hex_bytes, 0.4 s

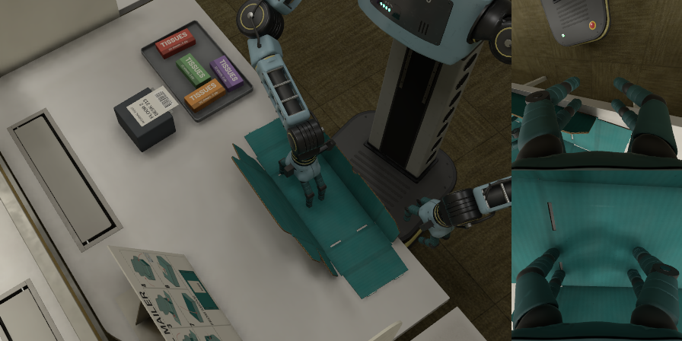R 91 1551 826, 0 100 0, 57 0 -82, 100, tips 18 -59 131, 19 57 131, -19 56 131, -19 -58 131. L 374 1534 700, -18 95 25, 53 31 -79, 45, tips 18 31 131, 19 -31 131, -19 -31 131, -19 31 131. Base. Camera 2316, -1 87 49, 100 2 0

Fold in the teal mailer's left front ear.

80080080080080080021B80080C8008008048058008048018007FF8087FD7EF803800800800999800800800800800800800800800800800800800800800
